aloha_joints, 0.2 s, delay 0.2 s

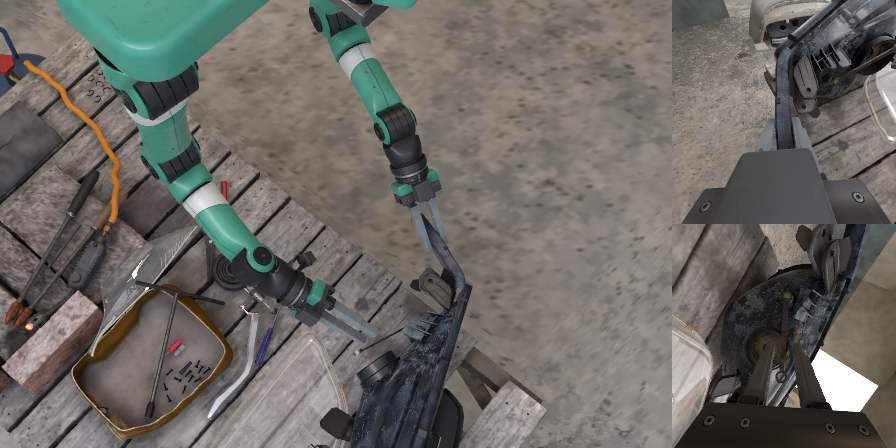R joints 6 -14 90 60 -26 0, 381 -148 968, 85 29 -44, 28 48 84, 26. L joints -18 -15 97 2 -33 -1, 348 81 947, 72 -26 -65, -31 -95 3, 22. Torso joints 474. Base. Camera 650 -521 2559, -26 28 -92, 72 70 1
[-0.315, -0.263, 1.701, 0.040, -0.572, -0.015, 0.27, 0.106, -0.252, 1.564, 1.040, -0.450, 0.006, 0.32, 0.474, 0.000, 0.000, 0.000]

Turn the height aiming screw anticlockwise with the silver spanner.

[-0.319, -0.261, 1.701, 0.022, -0.573, -0.002, 0.16, 0.073, -0.197, 1.483, 1.065, -0.410, -0.009, 0.32, 0.474, 0.000, 0.000, 0.000]
